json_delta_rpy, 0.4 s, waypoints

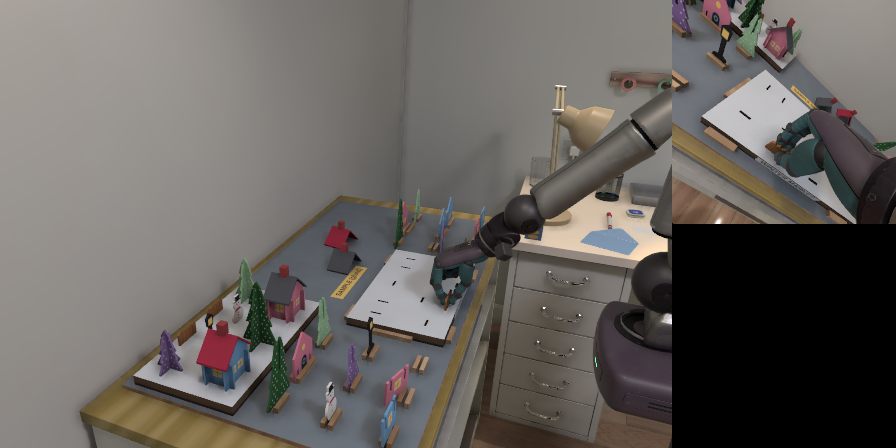R 448 54 46, 7 0 -100, 99 8 7, 0, tips 15 38 124, 24 53 125, 6 51 125, -10 43 56, -22 42 51. Base. Camera 282 1044 631, 36 -85 -39, -92 -39 0

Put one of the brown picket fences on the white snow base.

{"arm": {"position": {"x": -1.3, "y": -0.9, "z": -4.4}, "rotation": {"roll": -0.1, "pitch": 0.3, "yaw": 0.0}, "thumb": {"thumb_x": 1.6, "thumb_y": 14.0, "thumb_z": -4.8}, "index": {"index_x": -1.9, "index_y": -6.0, "index_z": -2.4}, "middle": {"middle_x": -0.3, "middle_y": -6.4, "middle_z": -2.9}, "ring": {"ring_x": -0.1, "ring_y": 0.2, "ring_z": -0.1}, "little": {"little_x": 0.3, "little_y": 0.0, "little_z": 0.0}}}
